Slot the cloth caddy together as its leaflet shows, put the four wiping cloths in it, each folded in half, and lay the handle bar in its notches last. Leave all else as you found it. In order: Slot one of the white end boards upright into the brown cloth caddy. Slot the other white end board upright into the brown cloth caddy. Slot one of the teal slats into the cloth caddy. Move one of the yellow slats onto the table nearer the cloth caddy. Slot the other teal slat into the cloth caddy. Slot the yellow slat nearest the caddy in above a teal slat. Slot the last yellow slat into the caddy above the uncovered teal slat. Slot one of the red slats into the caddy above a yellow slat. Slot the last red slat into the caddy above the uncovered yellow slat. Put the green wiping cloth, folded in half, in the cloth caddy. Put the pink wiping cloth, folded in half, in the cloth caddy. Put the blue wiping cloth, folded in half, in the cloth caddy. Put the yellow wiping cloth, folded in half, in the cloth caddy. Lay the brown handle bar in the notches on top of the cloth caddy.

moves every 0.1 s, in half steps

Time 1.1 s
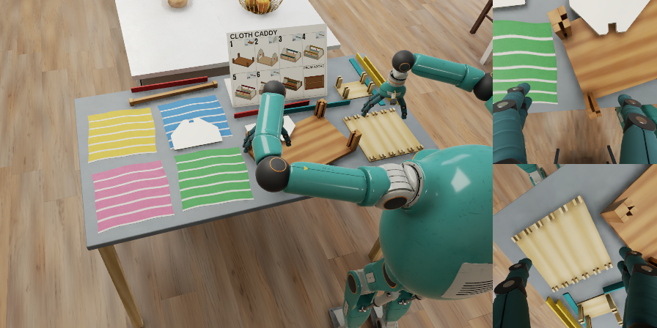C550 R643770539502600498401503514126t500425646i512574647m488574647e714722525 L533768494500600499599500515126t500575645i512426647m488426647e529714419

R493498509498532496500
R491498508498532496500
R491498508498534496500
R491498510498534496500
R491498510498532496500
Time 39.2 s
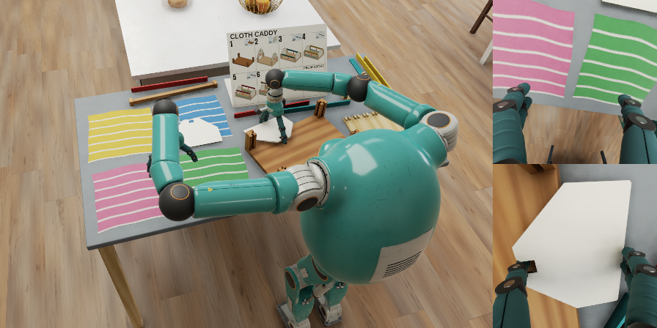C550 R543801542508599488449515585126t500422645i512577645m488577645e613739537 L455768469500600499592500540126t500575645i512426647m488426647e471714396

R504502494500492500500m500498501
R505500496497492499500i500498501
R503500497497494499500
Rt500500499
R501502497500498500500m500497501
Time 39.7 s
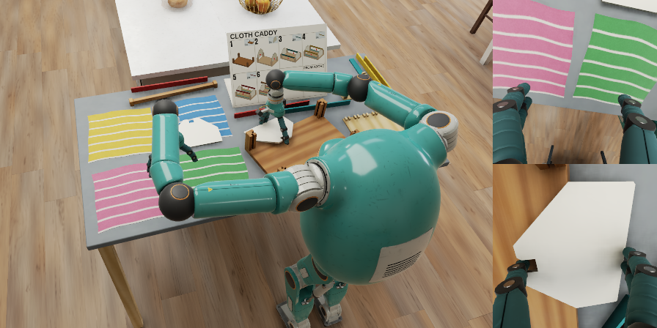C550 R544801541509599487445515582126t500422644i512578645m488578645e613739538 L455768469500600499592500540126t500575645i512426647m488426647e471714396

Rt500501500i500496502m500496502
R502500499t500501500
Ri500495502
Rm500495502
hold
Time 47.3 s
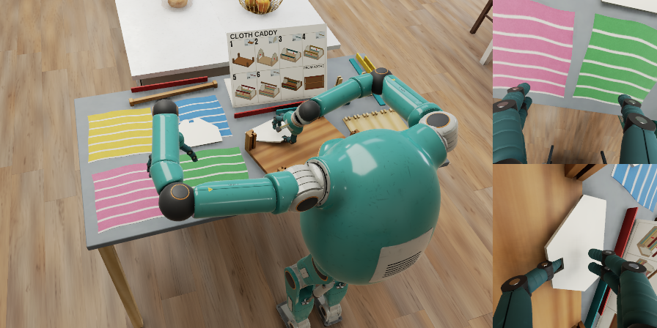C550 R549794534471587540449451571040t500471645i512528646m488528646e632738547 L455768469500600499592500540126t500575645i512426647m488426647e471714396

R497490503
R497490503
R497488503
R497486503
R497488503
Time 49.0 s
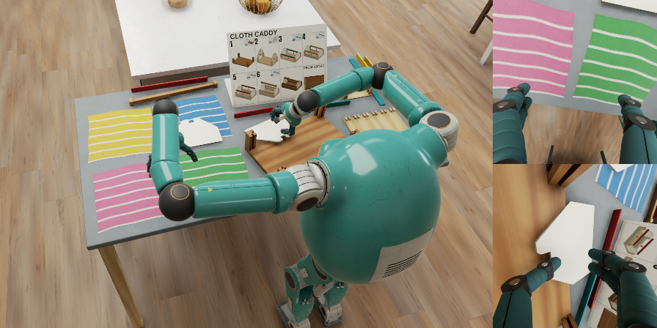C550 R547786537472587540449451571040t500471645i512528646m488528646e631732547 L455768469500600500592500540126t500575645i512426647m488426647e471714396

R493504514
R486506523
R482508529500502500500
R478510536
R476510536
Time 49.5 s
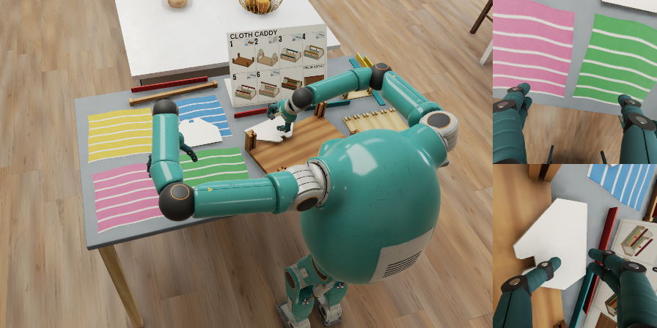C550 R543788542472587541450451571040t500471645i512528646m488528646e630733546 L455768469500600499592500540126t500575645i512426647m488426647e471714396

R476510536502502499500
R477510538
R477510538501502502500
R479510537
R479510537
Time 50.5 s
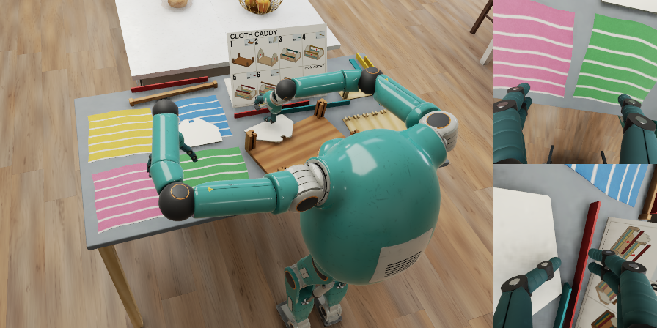C550 R532795560473587541452451572040t500471645i512528646m488528646e622735543 L455768469500600499592500540126t500575645i512426647m488426647e471714396

R501512502
R500510500
hold
hold
R500500500
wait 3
R500502500
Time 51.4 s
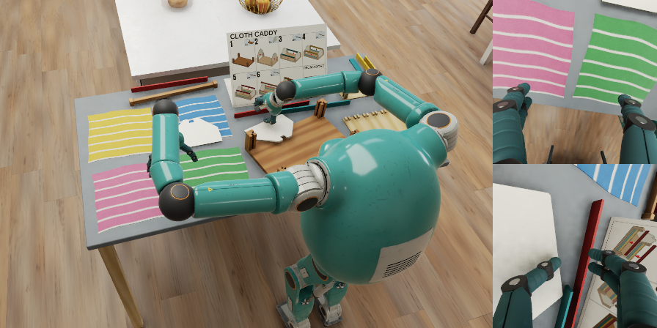C550 R532796561473587542452451572040t500471645i512528646m488528646e622736543 L455768469500600499592500540126t500575645i512426647m488426647e471714396

hold
R500502500
R500502500
R500504500
R500504500501502502500
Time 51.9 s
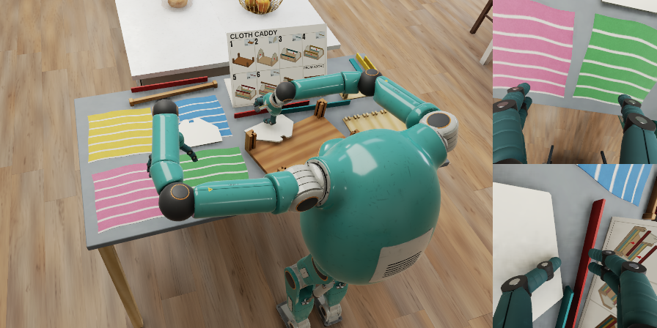C550 R532797561473587542452450572040t500471645i512528646m488528646e622737543 L455768469500600499592500540126t500575645i512426647m488426647e471714396

hold
R500502500
R500502500
hold
R500502500
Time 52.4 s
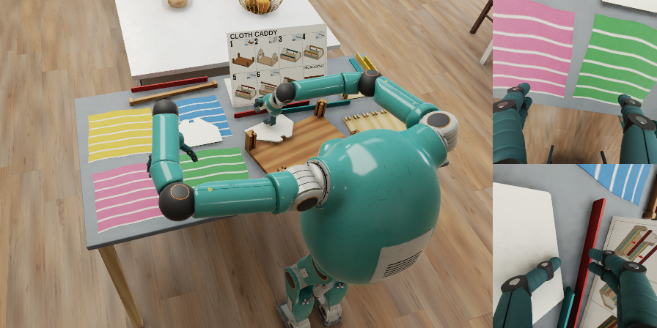C550 R532798561473587542453450573040t500471645i512528646m488528646e622737543 L455768469500600499592500540126t500575645i512426647m488426647e471714396

R500502500
R500504500
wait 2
R500504500
Rt500499501
R500504500
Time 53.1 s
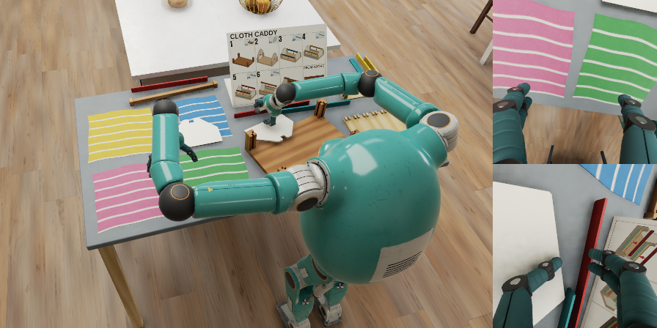C550 R532798561473587542453450573038t500473645i512528646m488528646e622738543 L455768469500600499592500540126t500575645i512426647m488426647e471714396

R500498500
Rt500497501
hold
hold
Rt500497500
hold
hold
R500502500
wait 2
R501504497t500497501
R503504497
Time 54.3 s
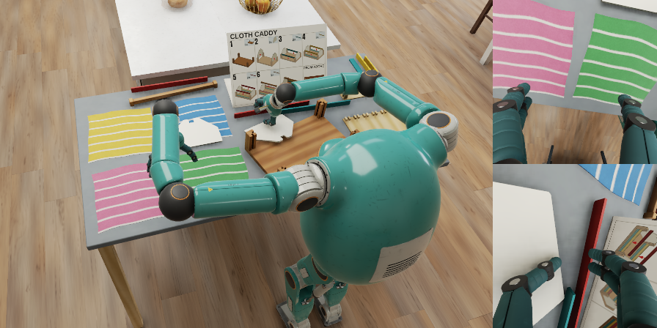C550 R532798560473587542453450573039t500472645i512528646m488528646e622738543 L455768469500600499592500540126t500575645i512426647m488426647e471714396

R504504494
R504502494
R506502493
R505504491t500494501
R505504491
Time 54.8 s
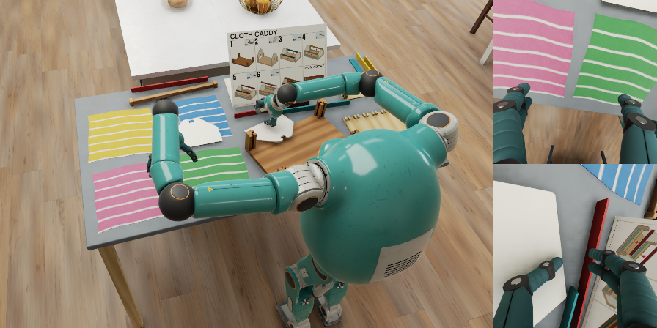C550 R533798559473586542453450572037t500473645i512528646m488528646e623738543 L455768469500600499592500540126t500575645i512426647m488426647e471714396

R505504491
Rt500492502
R505504496
Rt500491502
R503506497t500490502
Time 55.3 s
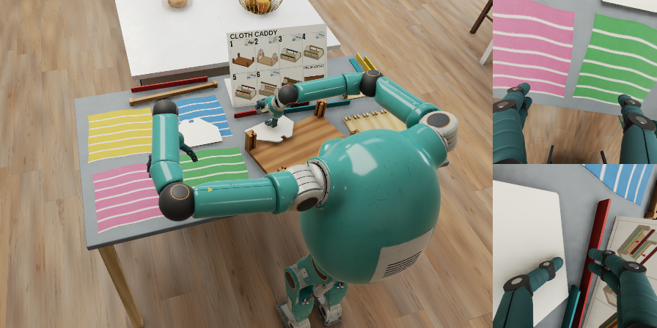C550 R533798558472586542453449572037t500474645i512528646m488528646e624738543 L455768469500600499592500540126t500575645i512426647m488426647e471714396

hold
Rt500489502
hold
Rt500488502
Rt500487502
R500500500 L500498500
R501502497
R501504497499500498500t500488501
R499502498
R497500503499498498500
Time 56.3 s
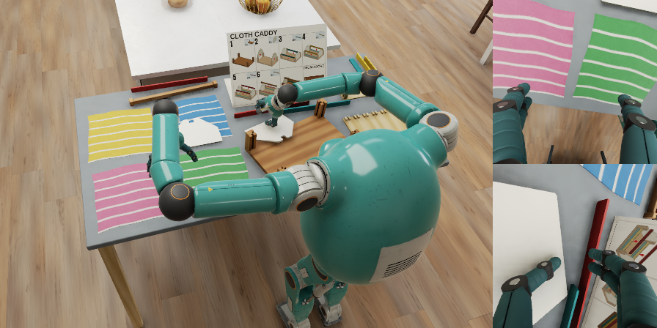C550 R533797558473587542453450572041t500470645i512528646m488528646e623738543 L455768469500600499592500540126t500575645i512426647m488426647e471714396

R493500509499498498500
R491502515
R491502515t500494501
R490504517t500497501
R490502517t500499500
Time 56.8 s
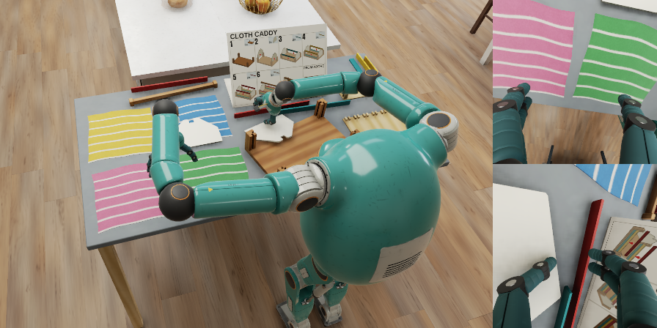C550 R531797561474587541452451572047t500463646i512528646m488528646e621737542 L455768469500600499592500540126t500575645i512426647m488426647e471714396

R489502516t500502500
R490502513t500503500
R495504509t500506499
R497508503t500506499
R498512501
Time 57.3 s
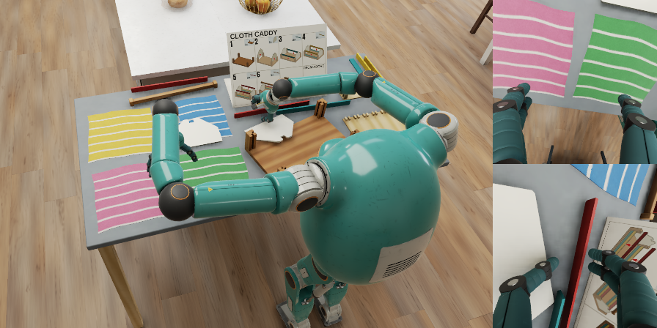C550 R529798564474587542452451572043t500467646i512528646m488528646e620738541 L455768469500600500592500540126t500575645i512426647m488426647e471714396

R500508500t500503500
R500504500
hold
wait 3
R500502500
R502504499
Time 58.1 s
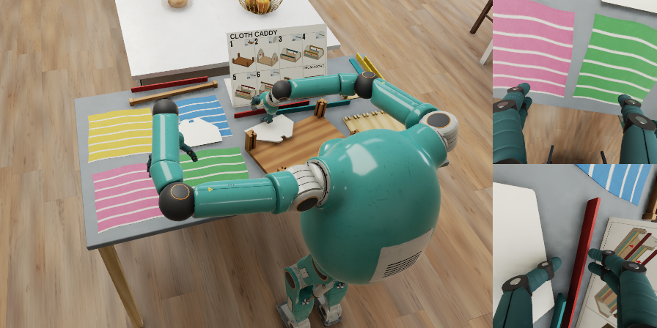C550 R529799564473587542452451572039t500471646i512528646m488528646e619738541 L455768469500600500592500540126t500575645i512426647m488426647e471714396

hold
R500502500
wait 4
R500502500
R499502503
R499502503
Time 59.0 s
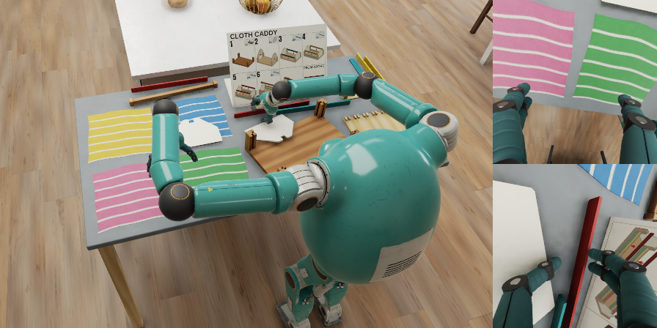C550 R529800565474587542452451572039t500471646i512528646m488528646e619739541 L455768469500600500592500540126t500575645i512426647m488426647e471714396

R498502501
R500502500501502502500
R500502500
hold
Rt500499500
R500500500
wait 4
Rt500498500
R502500499t500499500
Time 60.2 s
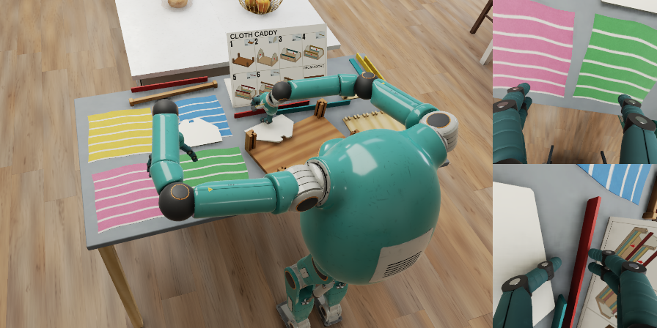C550 R529800565473587542453450573039t500471645i512528646m488528646e619739541 L455768469500600500592500540126t500575645i512426647m488426647e471714396

R501500497
R501500497499498498500
R502500495
R504500494
R505500496
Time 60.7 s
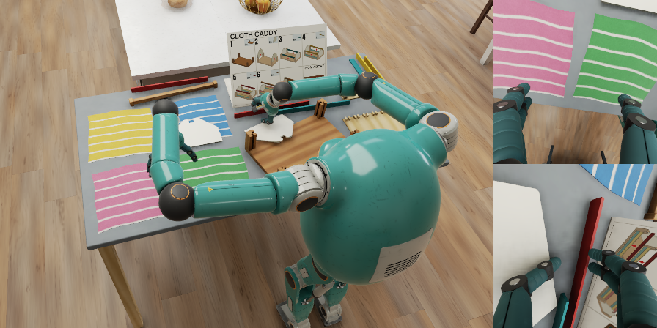C550 R530800564473587542452451572040t500471645i512528646m488528646e620739541 L455768469500600499592500540126t500575645i512426647m488426647e471714396

R504500494
R504500494
R504500494
R504500494
R504502494
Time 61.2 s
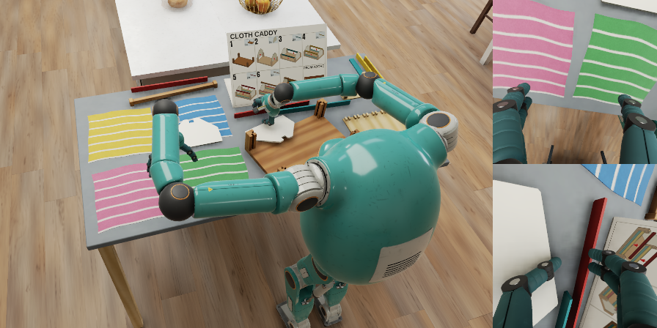C550 R531800562473587542452450572039t500471645i512528646m488528646e621739542 L455768469500600499592500540126t500575645i512426647m488426647e471714396

R504502494
hold
R503500497t500499501
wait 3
Rt500498500
hold
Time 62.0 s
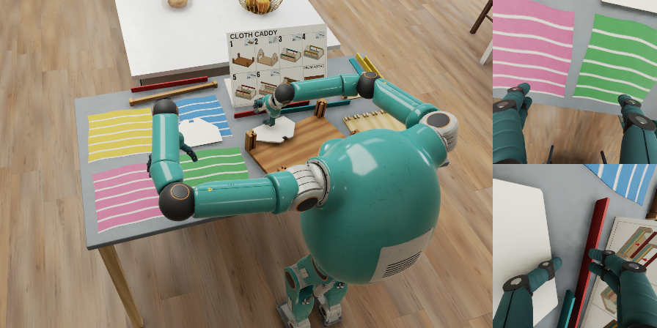C550 R531800561473587542452451572038t500472646i512528646m488528646e622739542 L455768469500600500592500540126t500575645i512426647m488426647e471714396

R501500497t500497500
hold
R500498500
R497494503
R497486503
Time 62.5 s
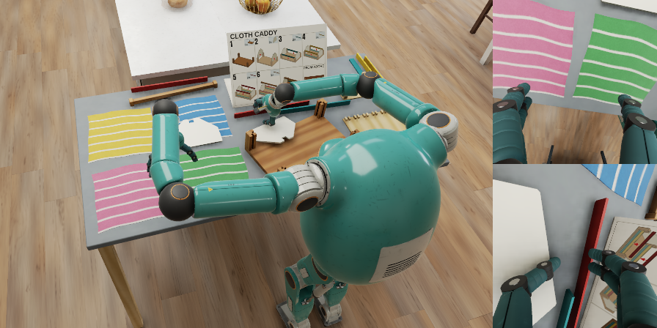C550 R531799561474587542452451572041t500470646i512528646m488528646e622739542 L455768469500600499592500540126t500575645i512426647m488426647e471714396

R499478503t500501500
R500472500
R501468497
R504468494501498502500
R510472487501496502500
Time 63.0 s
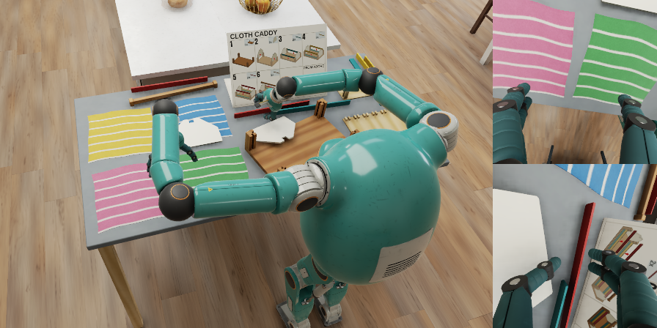C550 R532791560472587542451450572040t500470646i512528646m488528646e623735543 L455768469500600499592500540126t500575645i512426647m488426647e471714396

R522478475503494503500
R528482464506492504500
R533486460507490506500e539492516
R533486460507490506500e539492514
R533488460507490506500e537496510
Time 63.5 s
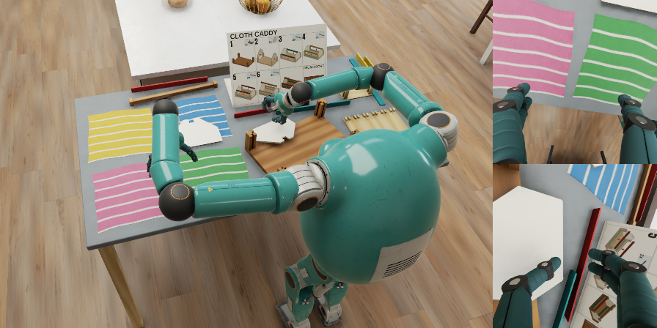C550 R540786551464582544448443564040t500470646i512528646m488528646e632733547 L455768469500600500592500540126t500575645i512426647m488426647e471714396

R533488460507490506500e534498509
R533486460507488506500e534496509
R535488459504488505500
R535486459506490504500
R533488460507490506500
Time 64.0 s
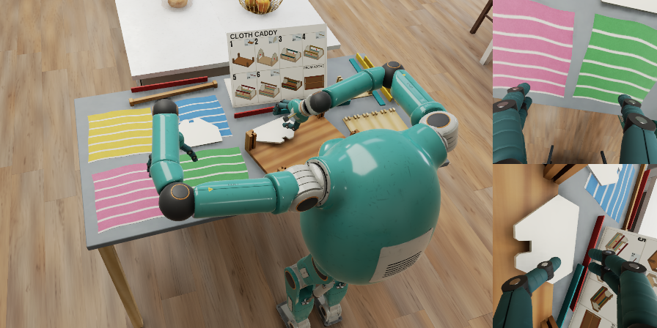C550 R549782540455577545446436554040t500470646i512528646m488528646e641733549 L455768469500600500592500540126t500575645i512426647m488426647e471714396

R533492460508488508500
R534498463508486508500
R537508464508482508500
R538516466508480509500e550514500
R537518469507482512500e550516500
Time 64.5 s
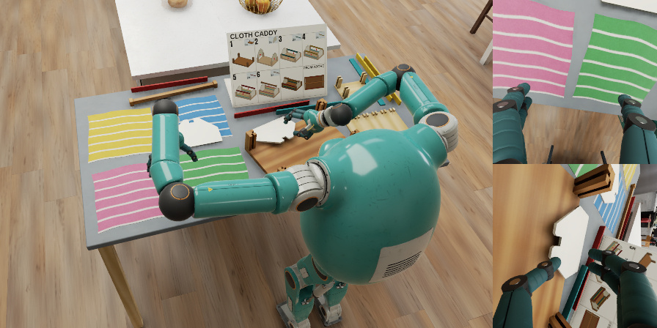C550 R559783530441568543445427540040t500470646i512528646m488528646e652736550 L455768469500600500592500540126t500575645i512426647m488426647e471714396

R531516471507484510500e547518497
R522520480504488505500
R509520492503494503500
R503524497
R500522500
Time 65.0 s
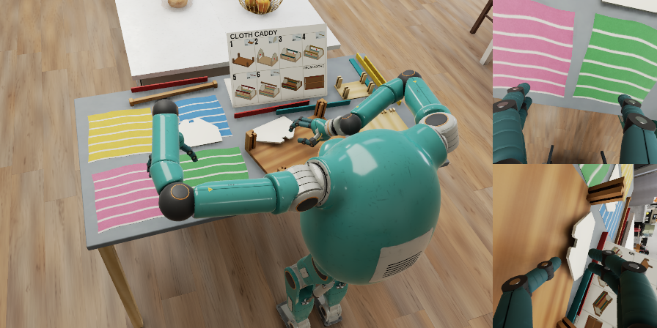C550 R563788526435565541445424534040t500471646i512528646m488528646e659741549 L455768469500600499592500540126t500575645i512426647m488426647e471714396

R500520500
R500520500
R500514500
hold
R500502500
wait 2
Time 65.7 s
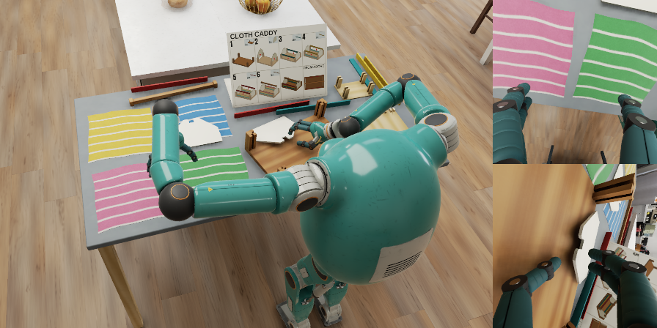C550 R563792526435565541445424534040t500471646i512528646m488528646e660744548 L455768469500600499592500540126t500575645i512426647m488426647e471714396

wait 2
R499500503
R495502504
R492502508
R492504508
R492504508500502500500
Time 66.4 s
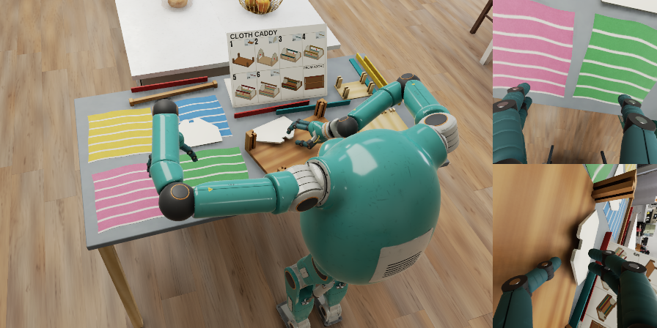C550 R561792528435565541445424534040t500471646i512528646m488528646e659744548 L455768469500600499592500540126t500575645i512426647m488426647e471714396

R492502506
R492502506
R492502508
R492500508
R492498506
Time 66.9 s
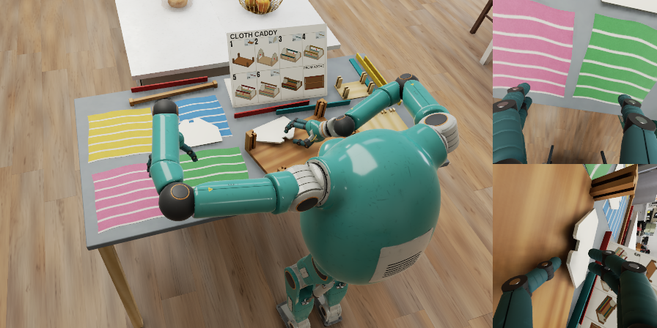C550 R559793530436565541445424535040t500471646i512528646m488528646e658745548 L455768469500600499592500540126t500575645i512426647m488426647e471714396

R491500508
R491500508e493494503
R492500508e493492503
R492500508
R492500508
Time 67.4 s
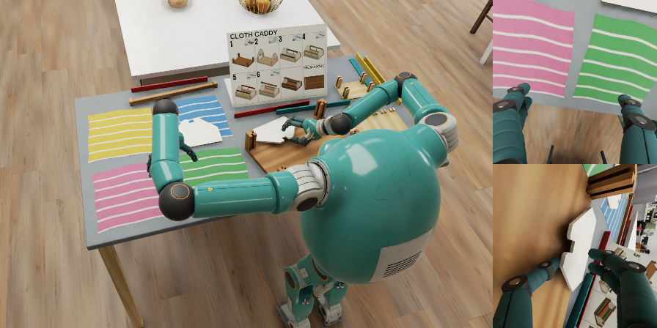C550 R557793532436565541445424535040t500471646i512528646m488528646e657743549 L455768469500600500592500540126t500575645i512426647m488426647e471713396

R492498506
R492498506500502500500
R494494507499504498500
R496488506498504496500
R495486504497506497500
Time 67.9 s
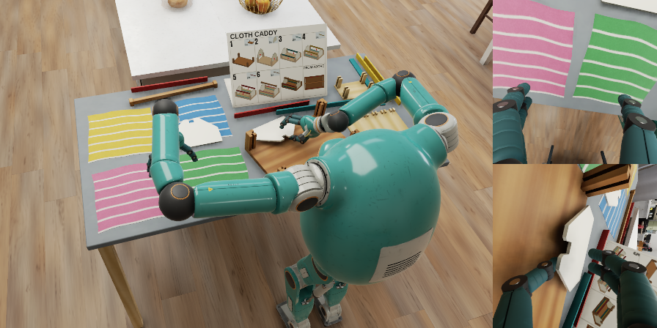C550 R555791533438566542445425537040t500470646i512528646m488528646e655742549 L455768469500600500592500540126t500575645i512426647m488426647e471713396

R495486504496506495500
R496486506495506493500
R495484509496508495500
R497486508496508495500t500501500
R496486506498506494500
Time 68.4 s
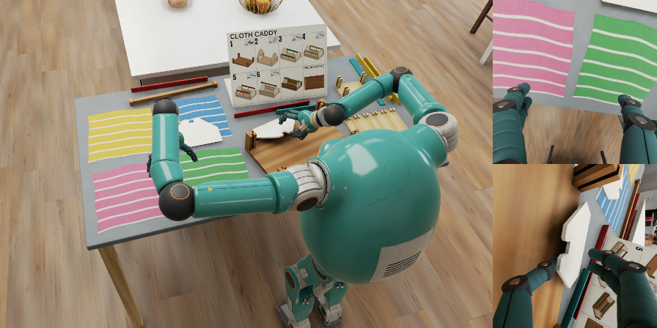C550 R554787535444571543444429544040t500471646i512528646m488528646e651738550 L455768469500600499592500540126t500575645i512426647m488426647e471713396

R494486507498506494500
R495488509495508493500
R495488509495508493500
R495486509496506495500
R495488509496506495500
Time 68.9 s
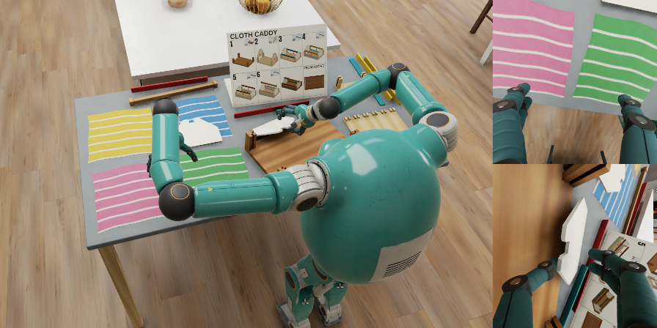C550 R553784537451575544443434550039t500471646i512528646m488528646e647735550 L455768469500600499592500540126t500575645i512426647m488426647e471713396

R495488509496506495500
R495486509496508495500
R494488507496506495500e487482501
R496492506497504497500
R498496505497504499500
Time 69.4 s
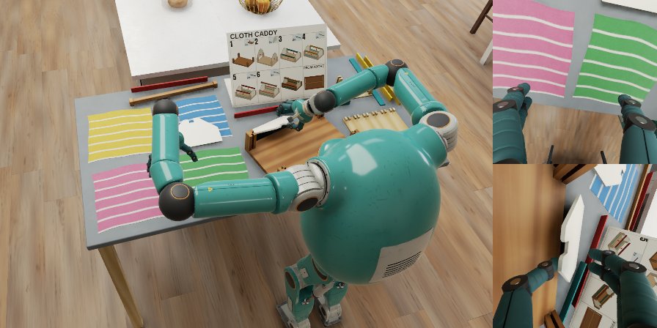C550 R552781539456579543444438555039t500471646i512528646m488528646e644731550 L455768469500600499592500540126t500575645i512426647m488426647e471713396

R499498503
hold
hold
R498498501499500498500
R497498503497502497500
R494494507496506495500
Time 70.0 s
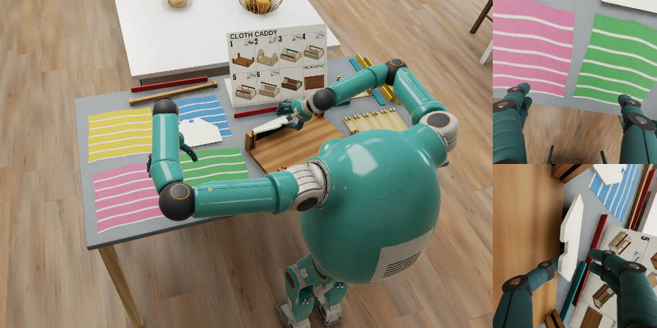C550 R551781540458580543444440557039t500471646i512528646m488528646e643730550 L455768469500600500592500540126t500575645i512426647m488426647e471713396

R493490509492508492500
R491490510492508491500
R493492509492506492500
R491492510491506495500
R490494511491506495500
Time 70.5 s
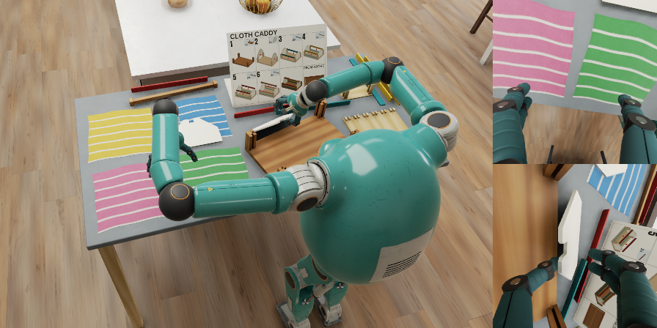C550 R549779542466586539444448565039t500471646i512528646m488528646e638728549 L455768469500600499592500540126t500575645i512426647m488426647e471713396

R489498509493504494500
R489500509495504493500
R487500510494504496500
R487500510494504496500
R487500510494506496500
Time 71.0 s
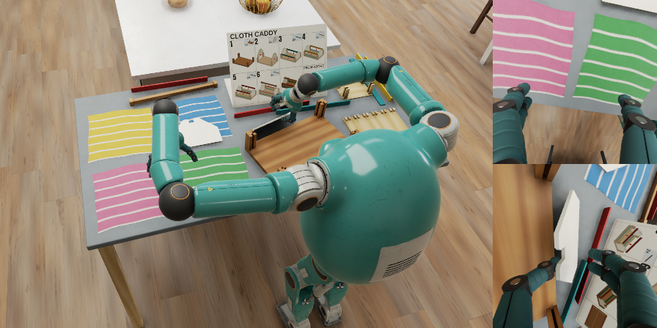C550 R546779544472589535444455570039t500471646i512528646m488528646e634727548 L455768469500600499592500540126t500575645i512426647m488426647e471713396

R487500510493506494500
R487500510493504494500
R487502510494504496500
R487502510494506496500
R487502510493506494500
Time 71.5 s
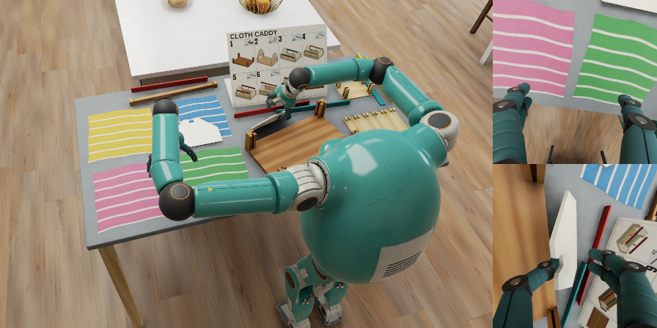C550 R543779547478593530445462575039t500471646i512528646m488528646e629727547 L455768469500600499592500540126t500575645i512426647m488426647e471713396

R487502510493504494500
R487502510492504497500
R487500510492506497500
R488500507491506495500
R492500506494504496500
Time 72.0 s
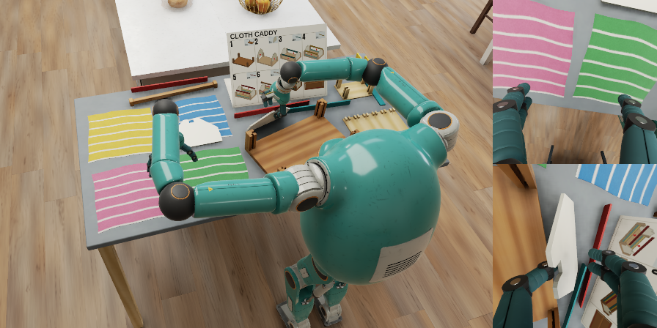C550 R539779549485596524448472581039t500471646i512528646m488528646e623727545 L455768469500600499592500540126t500575645i512426647m488426647e471713396

R495500504497502497500
hold
hold
R500500500
hold
Rt500504500i500496500m500496500
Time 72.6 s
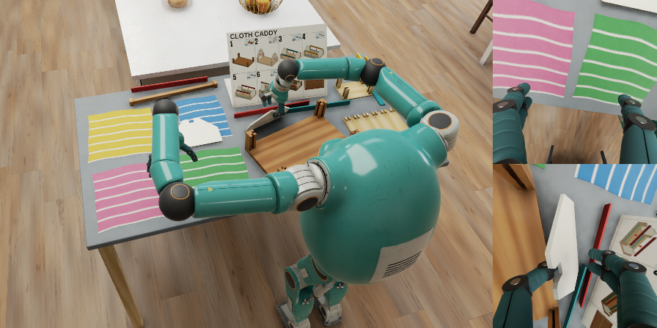C550 R539779550486597522448474582039t500471646i512528646m488528646e622726544 L455768469500600499592500540126t500575645i512426647m488426647e471713396

Rt500505500i500495500
Rt500505500m500496500
Rt500505500i500495500m500496500
Rt500505500i500495500m500496500
Rt500505500i500495500m500496500
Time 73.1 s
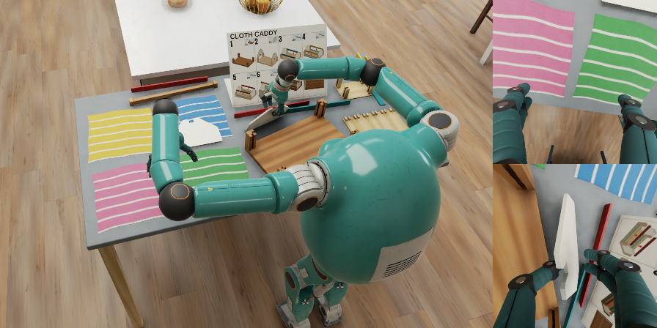C550 R539779550486597522448474582025t500479646i512520646m488521646e622726544 L455768469500600499592500540126t500575645i512426647m488426647e471713396

Rt500505500i500495500m500496500
Rt500505500i500495500m500496500
Rt500505500i500495500m500496500
Rt500506500i500495500m500496500
Rt500506500i500495500m500496500
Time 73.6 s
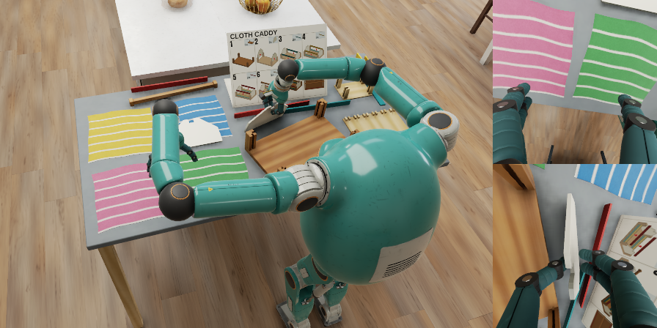C550 R539779550486597522448474582012t500486646i512514646m488516646e622726544 L455768469500600499592500540126t500575645i512426647m488426647e471713396

Rt500506500i500495500m500496500
Rt500506500i500495500m500496500
Rt500506500i500495500m500496500
Rt500500499i500500499m500496500
Rt500503499i500498499m500499500
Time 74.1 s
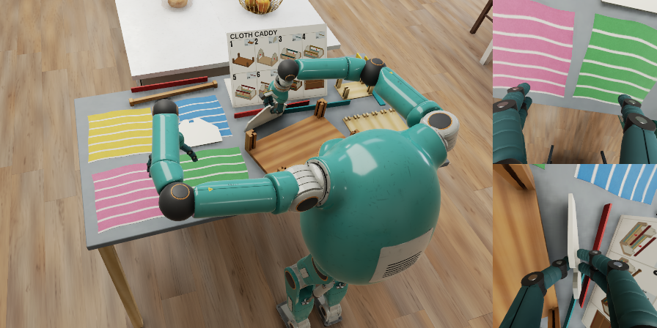C550 R539779550486597522448474582003t500491647i512510647m488512647e622726544 L455768469500600499592500540126t500575645i512426647m488426647e471713396

Rt500511495i500492497m500494498
Rt500519491i500486495m500489495
Rt500523487i500482492m500484492
Rt500521488
Rt500521488
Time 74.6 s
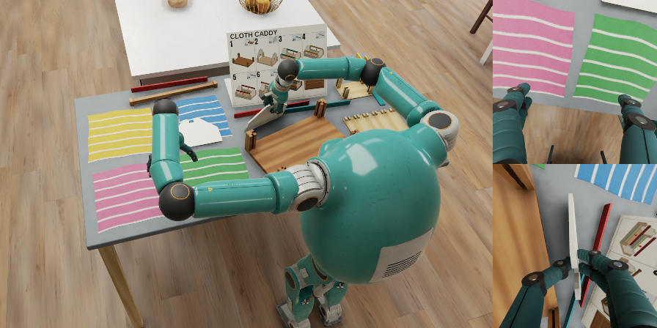C550 R539779550486597522448474582000t500493645i512510647m488511646e622726544 L455768469500600499592500540126t500575645i512426647m488426647e471713396

hold
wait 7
R500498500
R500492500
R500486500
R500480500
